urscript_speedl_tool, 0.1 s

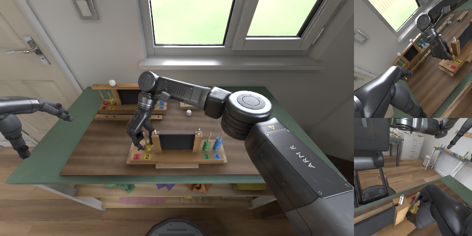R -112 410 253, 23 93 -28, -76 -1 -65, 9, tips 16 30 124, 15 63 125, 7 45 64, -10 42 57, -22 41 52. L -331 264 195, 0 100 0, -26 0 -97, 96, tips 15 12 123, 21 -106 124, 4 -106 125, -13 -107 122, -28 -104 102. Base. Head 0 37. Camera 486, 0 72 69, 100 0 0

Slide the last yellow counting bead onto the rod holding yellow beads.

speedl(in_tool([0.000, 0.000, 0.000, 0.00, 0.00, 0.00]), a=5) # right
rq_move(255) # right
set_thumb([-0.005, -0.025, 0.011]) # right
set_index([-0.005, 0.016, 0.010]) # right
set_middle([0.000, 0.000, 0.000]) # right
set_ring([0.000, 0.000, 0.000]) # right
set_little([0.000, 0.000, 0.000]) # right
speedl(in_tool([0.000, 0.000, 0.000, 0.00, 0.00, 0.00]), a=5) # left
rq_move(0) # left
set_thumb([0.000, 0.000, 0.000]) # left
set_index([0.000, 0.000, 0.000]) # left
set_middle([0.000, 0.000, 0.000]) # left
set_ring([0.000, 0.000, 0.000]) # left
set_little([0.000, 0.000, 0.000]) # left
set_base([0.000, 0.000, 0.00])
set_head([0.00, 0.00])
